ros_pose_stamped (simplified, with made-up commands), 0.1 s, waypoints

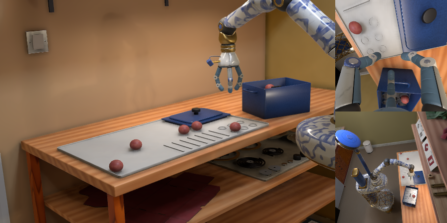R 600 -15 146, -3 0 -100, 70 -72 -2, 52, tips 0 -34 147, 29 17 146, -29 17 146. Base. Camera -548 1359 505, 72 -65 -25, -67 -74 -4
pose: {position: {x: 0.6003, y: -0.0151, z: 0.1462}, orientation: {x: -0.926, y: -0.376, z: 0.016, w: 0.006}}
gripper: {position: 0.0517}
thumb: {thumb_x: 0.0000, thumb_y: -0.0342, thumb_z: 0.1466}
index: {index_x: 0.0293, index_y: 0.0172, index_z: 0.1463}
middle: {middle_x: -0.0290, middle_y: 0.0167, middle_z: 0.1463}
base: {forward: 0.0000, left: 0.0000, turn_left: 0.000}

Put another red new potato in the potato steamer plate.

pose: {position: {x: 0.6015, y: 0.0134, z: 0.1408}, orientation: {x: -0.921, y: -0.390, z: 0.016, w: 0.009}}
gripper: {position: 0.0514}
thumb: {thumb_x: 0.0000, thumb_y: -0.0336, thumb_z: 0.1465}
index: {index_x: 0.0293, index_y: 0.0173, index_z: 0.1462}
middle: {middle_x: -0.0291, middle_y: 0.0169, middle_z: 0.1462}
base: {forward: 0.0001, left: -0.0002, turn_left: 0.000}
